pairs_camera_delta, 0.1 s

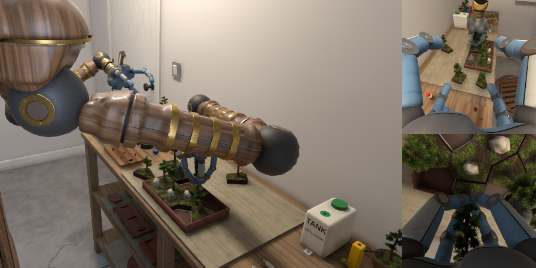R -8 168 1141, -1 92 39, -14 -39 91, 5, tips 0 -12 178, 12 0 179, -1 12 179, -12 0 179. L -269 -176 1321, 69 58 -42, -24 -37 -90, 131, tips 0 76 179, 76 0 179, 0 -75 179, -76 0 179. Base. Camera 690, 6 -92 -38

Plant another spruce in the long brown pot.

R: position x=+0 y=+4 z=+2 grip=-5 thumb thumb_x=-1 thumb_y=+7 thumb_z=-4 index index_x=-11 index_y=-2 index_z=-6 middle middle_x=+1 middle_y=-10 middle_z=-5 ring ring_x=+14 ring_y=+3 ring_z=-8 | L: grip=+1 thumb thumb_x=+0 thumb_y=+0 thumb_z=+0 index index_x=-1 index_y=+0 index_z=+1 middle middle_x=+0 middle_y=+0 middle_z=+0 ring ring_x=-1 ring_y=+0 ring_z=+0 | base forward=+0 left=+0 turn_left=+0.0
